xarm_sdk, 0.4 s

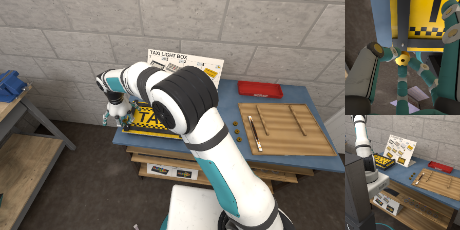R 445 493 129, 0 0 -100, -79 -62 0, 21, tips 0 -17 145, 89 -29 145, 11 15 145, -11 15 146, -89 -29 145. Base. Head 8 53. Camera 15 200 796, 59 8 -80, 14 -99 0
arm.set_servo_cartesian([445.3, 493.3, 128.7, -179.8, 0.0, -51.9])
arm.set_gripper_position(110)
arm.move_thumb(0.0, -17.3, 145.2)
arm.move_index(89.1, -29.0, 145.4)
arm.move_middle(10.9, 15.2, 145.3)
arm.move_ring(-11.1, 15.1, 145.5)
arm.move_little(-88.7, -29.1, 144.7)
base.move(0.0, 0.0, 0.0)
head.move(8.0, 53.1)

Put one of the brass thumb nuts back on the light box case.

arm.set_servo_cartesian([445.2, 493.8, 121.8, -179.8, 0.1, -52.1])
arm.set_gripper_position(30)
arm.move_thumb(0.0, -5.7, 138.9)
arm.move_index(89.0, -29.0, 145.5)
arm.move_middle(3.7, 5.8, 139.1)
arm.move_ring(-4.0, 6.1, 139.7)
arm.move_little(-88.8, -29.1, 144.6)
base.move(-0.1, -0.2, 0.0)
head.move(7.9, 53.1)
